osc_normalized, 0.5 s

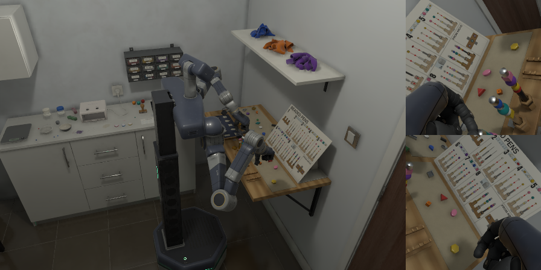R 320 -291 1066, 0 0 -100, 87 49 0, 13, tips 17 27 106, 18 66 108, 6 43 74, -10 40 66, -21 39 59. L 348 31 1028, 0 0 -100, -76 65 0, 0, tips 17 -39 106, 19 -51 108, 6 -44 69, -10 -41 61, -22 -40 55. Base. Camera -297 -1358 2062, 23 79 -57, 96 -28 0

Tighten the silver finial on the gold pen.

[0.000, 0.000, 0.000, 0.000, 0.000, 0.000, 0.73, 0.000, 0.000, 0.000, 0.000, 0.000, 0.000, 0.000, 0.000, 0.000, 0.000, 0.000, 0.000, 0.000, 0.000, 0.000, -0.002, -0.003, -0.065, -0.004, -0.002, -0.001, 1.00, 0.004, -0.032, -0.019, 0.003, 0.023, -0.019, 0.000, 0.000, -0.012, 0.001, -0.005, -0.008, 0.000, -0.005, -0.010, 0.000, 0.000, 0.000]
